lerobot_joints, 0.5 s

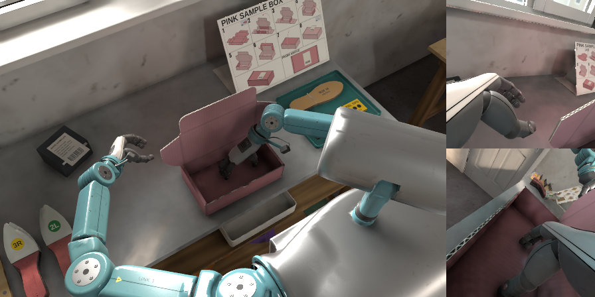R joints 57 22 -63 77 78 -60 -45, 501 -37 796, 1 2 -100, 11 99 2, 86, tips 15 -5 124, 21 97 126, 4 95 125. L joints 75 50 -80 74 119 -29 14, 628 210 936, -2 -75 -66, -100 2 1, 40, tips 15 -19 124, 21 -75 125, 4 -75 125. Torso joints 295. Base. Camera -69 365 1931, 49 -29 -82, -51 -86 0
{"right_j1.pos": 56.8, "right_j2.pos": 22.1, "right_j3.pos": -63.4, "right_j4.pos": 76.8, "right_j5.pos": 77.5, "right_j6.pos": -59.5, "right_j7.pos": -45.3, "right_grip.pos": 90, "right_thumb_x.pos": 15.5, "right_thumb_y.pos": -5.2, "right_thumb_z.pos": 124.0, "right_index_x.pos": 20.9, "right_index_y.pos": 96.9, "right_index_z.pos": 125.6, "right_middle_x.pos": 4.2, "right_middle_y.pos": 95.0, "right_middle_z.pos": 124.6, "left_j1.pos": 74.9, "left_j2.pos": 50.1, "left_j3.pos": -80.0, "left_j4.pos": 74.3, "left_j5.pos": 118.7, "left_j6.pos": -29.1, "left_j7.pos": 13.8, "left_grip.pos": 42, "left_thumb_x.pos": 15.1, "left_thumb_y.pos": -19.5, "left_thumb_z.pos": 124.3, "left_index_x.pos": 21.4, "left_index_y.pos": -74.5, "left_index_z.pos": 124.8, "left_middle_x.pos": 3.9, "left_middle_y.pos": -74.6, "left_middle_z.pos": 124.9, "t1.pos": 294.5, "forward.pos": 0.0, "left.pos": 0.0, "turn_left.pos": 0.0}

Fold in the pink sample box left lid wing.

{"right_j1.pos": 56.3, "right_j2.pos": 21.9, "right_j3.pos": -63.5, "right_j4.pos": 75.7, "right_j5.pos": 77.7, "right_j6.pos": -59.2, "right_j7.pos": -46.3, "right_grip.pos": 87, "right_thumb_x.pos": 14.7, "right_thumb_y.pos": 0.1, "right_thumb_z.pos": 125.3, "right_index_x.pos": 20.9, "right_index_y.pos": 96.9, "right_index_z.pos": 125.6, "right_middle_x.pos": 4.5, "right_middle_y.pos": 100.0, "right_middle_z.pos": 126.5, "left_j1.pos": 77.1, "left_j2.pos": 53.7, "left_j3.pos": -88.5, "left_j4.pos": 88.1, "left_j5.pos": 105.4, "left_j6.pos": -15.6, "left_j7.pos": 28.2, "left_grip.pos": 42, "left_thumb_x.pos": 15.3, "left_thumb_y.pos": -20.0, "left_thumb_z.pos": 124.4, "left_index_x.pos": 21.5, "left_index_y.pos": -74.0, "left_index_z.pos": 124.9, "left_middle_x.pos": 4.0, "left_middle_y.pos": -74.8, "left_middle_z.pos": 124.9, "t1.pos": 293.9, "forward.pos": 0.0, "left.pos": 0.0, "turn_left.pos": 0.0}
